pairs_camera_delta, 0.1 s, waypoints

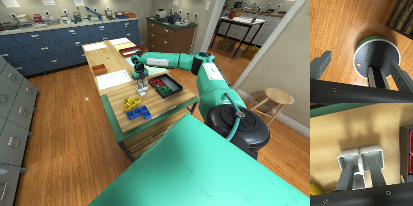R -104 -140 793, -1 67 75, 86 -38 35, 28. L -442 202 241, 0 66 75, 73 -51 45, 110. Camera 569, 0 -66 -75

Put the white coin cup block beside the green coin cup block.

R: position x=+0 y=+4 z=+5 | L: position x=+1 y=+0 z=+0
